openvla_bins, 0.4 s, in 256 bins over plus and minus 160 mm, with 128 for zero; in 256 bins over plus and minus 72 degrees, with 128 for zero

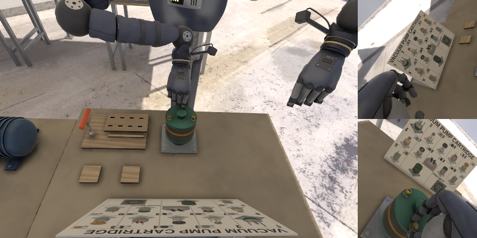R 11 -55 709, -7 68 73, -3 73 -69, 8, tips 15 31 124, 17 62 126, 6 45 63, -10 43 56, -22 42 51. L 303 -48 523, -7 66 74, 62 -56 55, 15, tips 17 -26 106, 17 -68 108, 7 -44 74, -10 -40 66, -21 -39 59. Base. Camera 1490, 6 -66 -75

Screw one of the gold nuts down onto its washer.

128 128 128 134 75 68 21 128 128 128 127 129 127 128 126 135 128 126 134 128 127 132 128 128 128 128 128 128 40 128 128 128 128 128 128 128 128 128 128 128 128 128 128 128 128 128 128
